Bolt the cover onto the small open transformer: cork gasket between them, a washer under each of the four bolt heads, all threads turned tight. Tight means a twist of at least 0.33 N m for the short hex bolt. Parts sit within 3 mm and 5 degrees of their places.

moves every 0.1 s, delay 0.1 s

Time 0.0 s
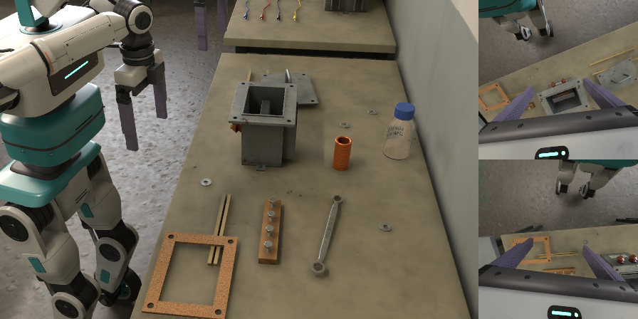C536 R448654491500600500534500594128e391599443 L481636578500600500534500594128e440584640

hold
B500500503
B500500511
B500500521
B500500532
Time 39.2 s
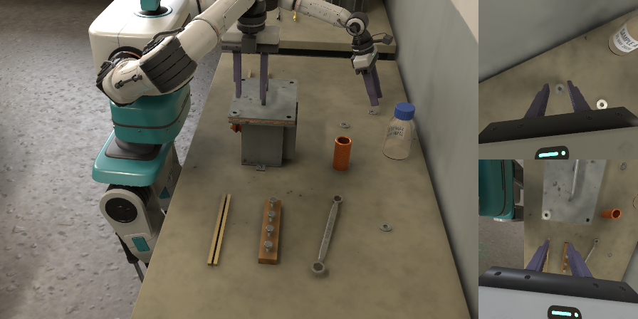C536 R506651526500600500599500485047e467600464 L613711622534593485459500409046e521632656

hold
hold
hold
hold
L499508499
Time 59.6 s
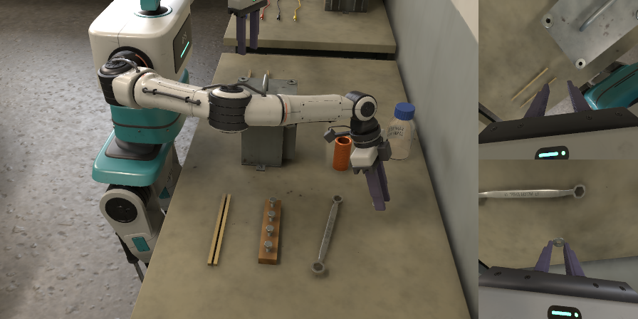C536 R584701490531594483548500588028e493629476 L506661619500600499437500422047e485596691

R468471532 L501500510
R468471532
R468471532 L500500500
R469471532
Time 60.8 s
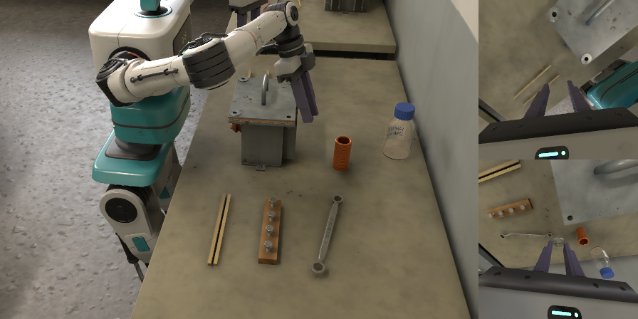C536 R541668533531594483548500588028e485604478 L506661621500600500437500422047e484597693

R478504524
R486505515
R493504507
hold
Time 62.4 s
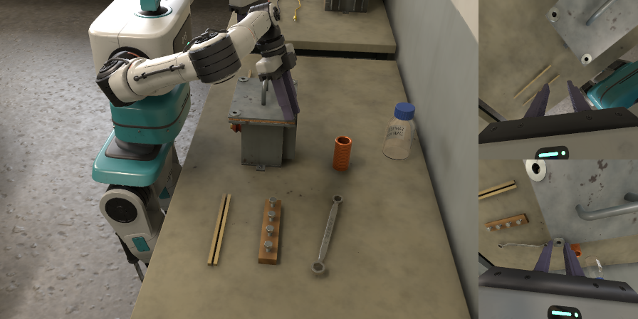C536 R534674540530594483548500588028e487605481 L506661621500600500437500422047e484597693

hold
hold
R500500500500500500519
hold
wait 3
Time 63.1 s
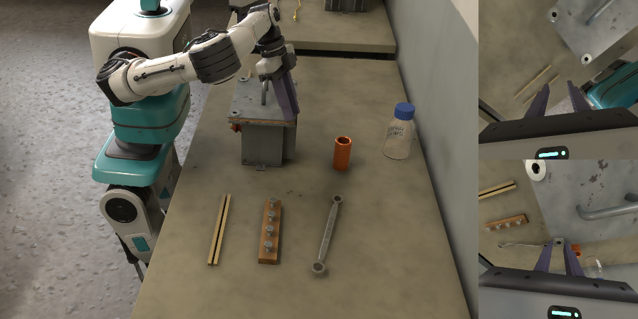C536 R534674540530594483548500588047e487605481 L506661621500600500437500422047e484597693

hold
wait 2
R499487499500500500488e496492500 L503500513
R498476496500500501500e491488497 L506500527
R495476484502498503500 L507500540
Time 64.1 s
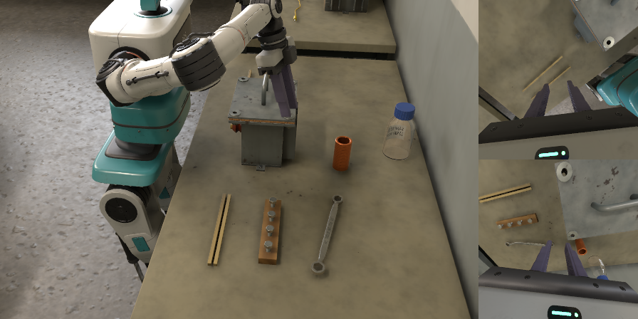C536 R529668524520598491542500591035e476608466 L510661646500600499437499422047e473615709

R489532466504497508500 L502500521
R489536469503497508500e483521479 L501500510
R490538471502497507500e485520483
R491539473502497507500e486520485
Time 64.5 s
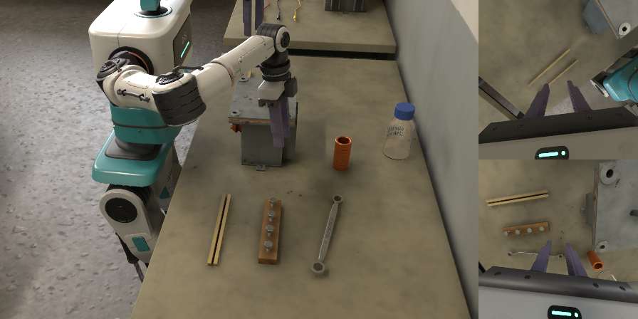C536 R524681512510599496538500592035e468618456 L510661652500600500437500422047e470619711

R491539473502497506500e486520487 L500500500500501501500
R492537477502497505500e488519489
R494534482501498504500e491515492 L500500500500500500500
R496527488e494510495
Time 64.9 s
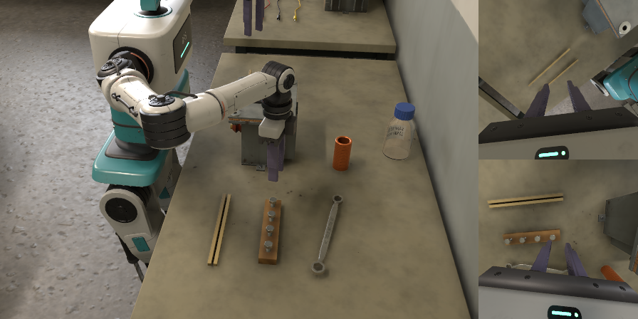C536 R521698501501600500534500594035e463626452 L510661652499600500436499423047e470619711

R498518494e498507498
R499508498e499503499
hold
hold
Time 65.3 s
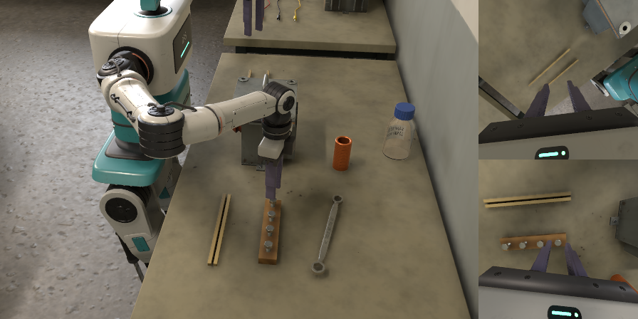C536 R520704498500600500534500594035e463628451 L510661652500600500436500423047e470619711

hold
R500500500
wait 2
R500507500500512500500
R501514500500523500500
R501516499500522500500
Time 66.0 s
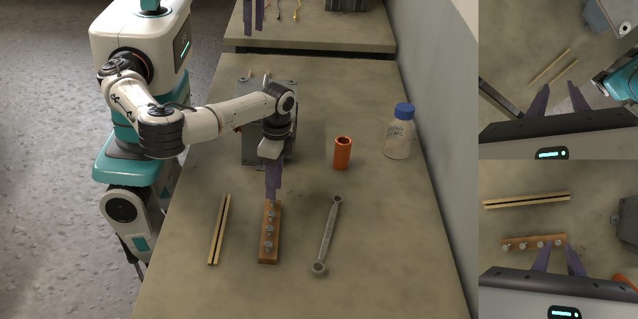C536 R520706498500600500545500589035e463629451 L510661652500600500436500423047e470619711

R500514499500515500500
R500509500500508500500
R500505500
R500502500
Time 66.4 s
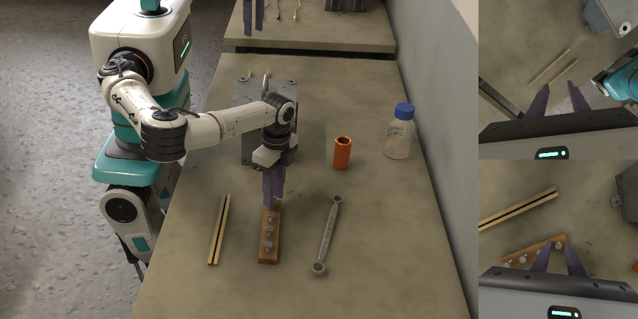C536 R520711498500600500561501579035e464630451 L510661652500600500436500423047e470619711

hold
hold
R500500500501500500465
hold
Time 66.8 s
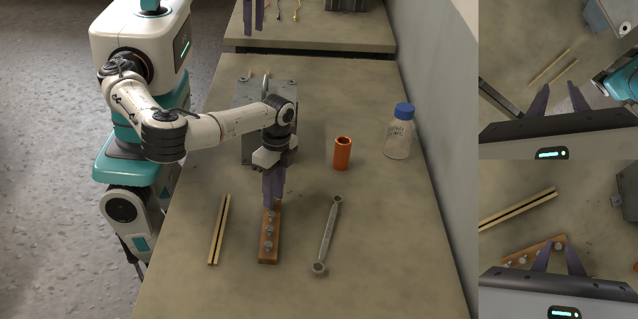C536 R520712498500600500561500579035e463631451 L510661652500600500436500423047e470619711

hold
hold
hold
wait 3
R500486500499499500500
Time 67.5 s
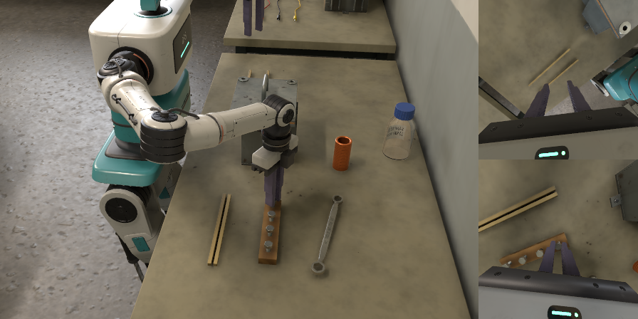C536 R520712498500600501561500579017e463631451 L510661652500600500436500423047e470619711

R500471501500496500500
R501459505500490500500e499482502
R502453510500485500500
R504452519500482500500
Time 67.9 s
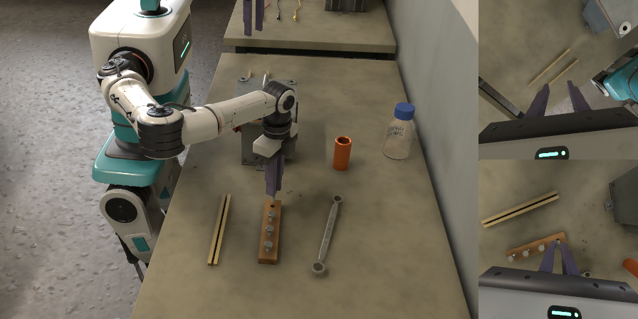C536 R521695500500600500550500587017e463624452 L510661652500600500436500423047e470619711

R505456527500482500500
R506459532500482500500
R507460535500482501500
R507461535500482500500
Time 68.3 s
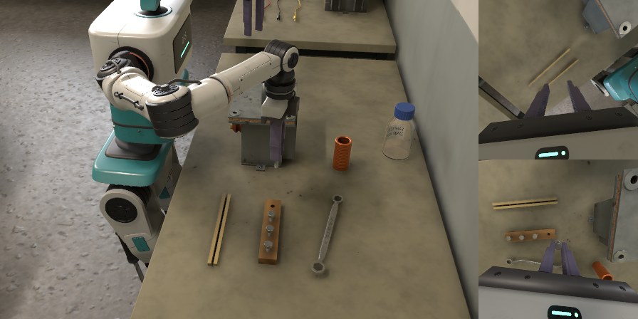C536 R523679512500600500527500596017e472616459 L510661652500600500436500423047e470619711

R507462536500482500500e521477526
R508465538500482500500e521477529
R509470542500481500500
R509482547500482500500
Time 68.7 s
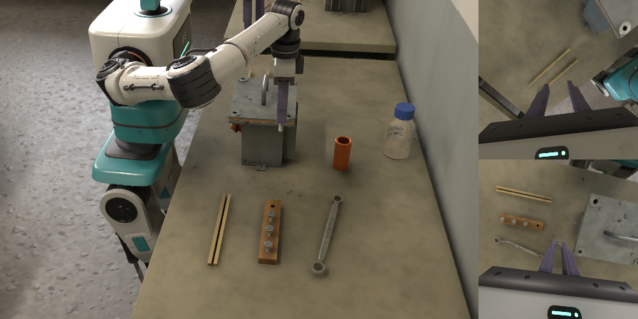C536 R526663528500600500500500600017e482607472 L510661652500600500436500423047e470619711

R510492550500482500500
R511498552501482500500
R511500552501482499500e521496542
R510500552501482499500e518496544
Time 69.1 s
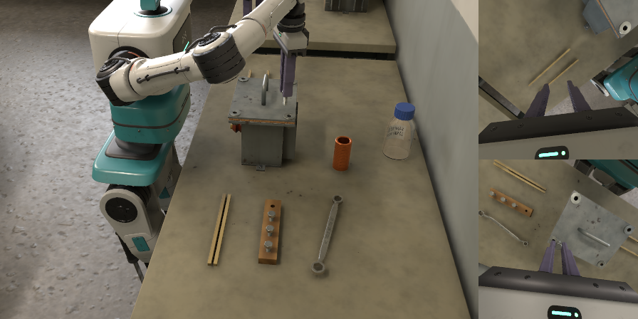C536 R530659550499600500472500596017e493605490 L510661652500600500436500423047e470619711

R510500552501482499500e517499546
R511500553501482499500e514501548
R511501552500482499500
R509503547500483499500
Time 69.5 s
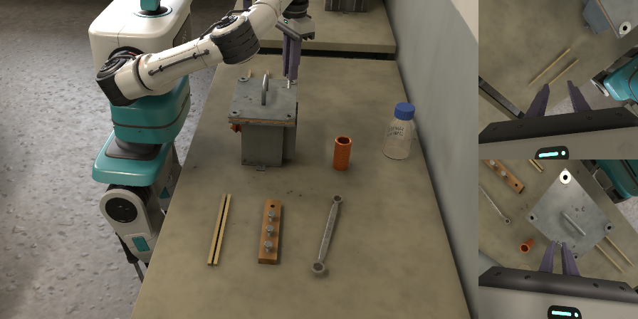C536 R535659573499600500447500585017e499605512 L510661652500600500436500423047e470619711

R508506541501485499500
R507509530501489499500
R505509518500493499500
R502506508500497500500
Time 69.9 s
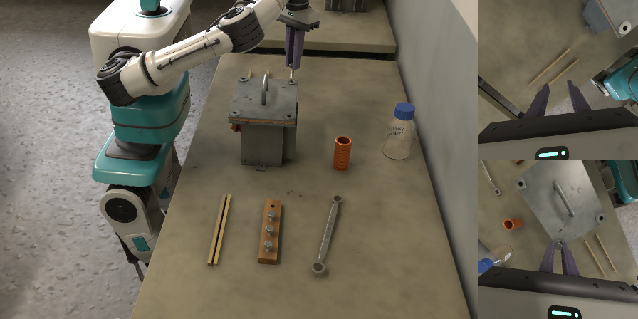C536 R538662589500600500431500572017e500608526 L510661652500600500436500423047e470619711

hold
hold
hold
hold
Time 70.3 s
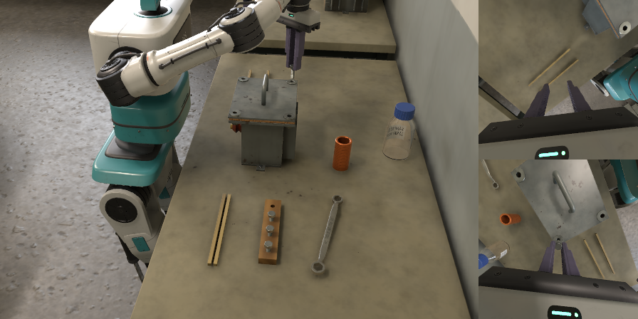C536 R538663590500600500430500571017e501608527 L510661652500600500436500423047e470619711

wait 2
R500504499
R499507499
R499508500
R500507500
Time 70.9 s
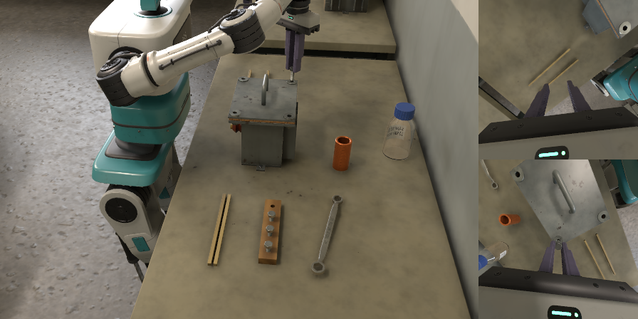C536 R538665590500600500430500571017e501609526 L510661652500600500436500423047e470619711

R500507500
R500506500
hold
R500501500
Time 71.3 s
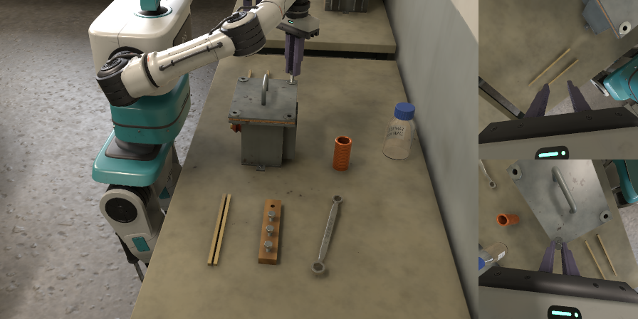C536 R538668590500600500430500571017e502611525 L510661652500600500436500423047e470619711

hold
hold
R500504500
R500509501
R500510501
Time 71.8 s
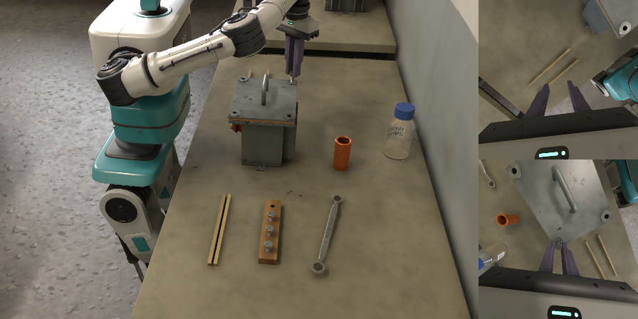C536 R538670590500600499430500571017e502611525 L510661652500600500436500423047e470619711

R500509500
hold
R500501501
hold
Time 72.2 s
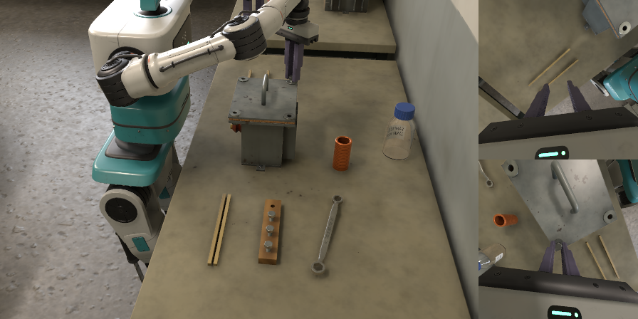C536 R538672590500600499430500571017e502612525 L510661652500600500436500423047e470619711

hold
R500501501501522500500
R500501501501544500500
R500501501501553500500e497491500
R500501501501554500500
